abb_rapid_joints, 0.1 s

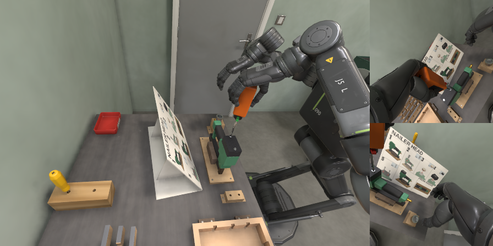R joints 94 40 -62 117 -112 102 -116, 451 -132 317, 0 0 -100, 100 8 0, 72, tips 15 4 124, 21 90 125, 4 90 125, -12 91 122, -28 92 108. L joints 105 32 -64 102 78 -95 47, 473 79 391, 0 0 -100, -94 35 -1, 36, tips 14 -22 124, 20 -72 125, 5 -73 125, -12 -65 122, -28 -68 109. Torso joints 286. Base. Camera 687 509 675, -6 -74 -67, -100 0 8
T_ROB_R: MoveAbsJ [93.9,40.1,-62.1,117.5,-111.8,101.8,-115.8], vmax, fine, tool0;
T_ROB_R: g_MoveTo 71.5;
T_ROB_R: Set_thumb [14.5,3.5,124.5];
T_ROB_R: Set_index [21.0,90.1,125.2];
T_ROB_R: Set_middle [4.1,90.1,125.4];
T_ROB_R: Set_ring [-12.4,91.0,121.7];
T_ROB_R: Set_little [-27.6,91.6,108.4];
T_ROB_L: MoveAbsJ [104.5,31.9,-63.7,101.7,78.1,-95.4,47.3], vmax, fine, tool0;
T_ROB_L: g_MoveTo 35.5;
T_ROB_L: Set_thumb [14.5,-21.7,124.0];
T_ROB_L: Set_index [20.5,-71.7,125.2];
T_ROB_L: Set_middle [4.7,-72.6,125.1];
T_ROB_L: Set_ring [-12.2,-65.2,121.5];
T_ROB_L: Set_little [-27.7,-67.7,109.1];
Set_torso [286.4];
Set_base [0.0,0.0,0.0];

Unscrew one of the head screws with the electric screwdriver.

T_ROB_R: MoveAbsJ [93.9,40.1,-62.1,117.4,-111.8,101.8,-115.8], vmax, fine, tool0;
T_ROB_R: g_MoveTo 71.4;
T_ROB_R: Set_thumb [14.6,3.3,124.5];
T_ROB_R: Set_index [21.0,90.2,125.1];
T_ROB_R: Set_middle [4.0,90.1,125.3];
T_ROB_R: Set_ring [-12.5,90.8,121.7];
T_ROB_R: Set_little [-27.7,92.4,108.4];
T_ROB_L: MoveAbsJ [104.0,32.1,-64.0,102.1,77.9,-95.2,47.4], vmax, fine, tool0;
T_ROB_L: g_MoveTo 21.0;
T_ROB_L: Set_thumb [19.4,-61.7,108.9];
T_ROB_L: Set_index [20.2,-46.1,116.9];
T_ROB_L: Set_middle [4.6,-56.9,119.6];
T_ROB_L: Set_ring [-12.2,-65.2,121.6];
T_ROB_L: Set_little [-27.6,-67.6,109.1];
